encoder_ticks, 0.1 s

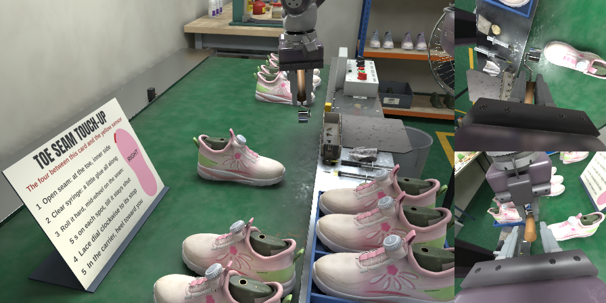R joints 13 33 76 31 -121 -78 -133, 470 -92 235, -4 87 -49, 99 -1 -10, 40. L joints -25 50 14 78 5 42 -70, 467 -18 198, -11 -2 -99, 99 -1 -11, 21. Torso joints 854. Base. Camera 545 876 512, 9 -88 -46, -99 -11 0
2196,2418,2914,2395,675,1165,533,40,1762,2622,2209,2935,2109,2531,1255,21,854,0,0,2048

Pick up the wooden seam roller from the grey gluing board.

2163,2431,2924,2394,704,1195,525,40,1762,2622,2209,2935,2109,2531,1255,0,854,0,0,2048
